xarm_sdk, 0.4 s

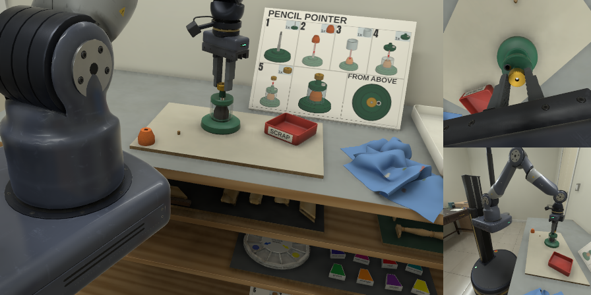R 573 92 125, 0 0 -100, 19 98 0, 26. Base. Camera -215 -417 451, 74 47 -47, 56 -83 5
arm.set_servo_cartesian([573.4, 92.3, 124.8, -179.8, -0.2, 169.1])
arm.set_gripper_position(204)
base.move(0.0, 0.0, 0.0)

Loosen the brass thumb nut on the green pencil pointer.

arm.set_servo_cartesian([573.4, 92.9, 124.8, -180.0, -0.3, 219.8])
arm.set_gripper_position(0)
base.move(0.1, 0.0, 0.0)
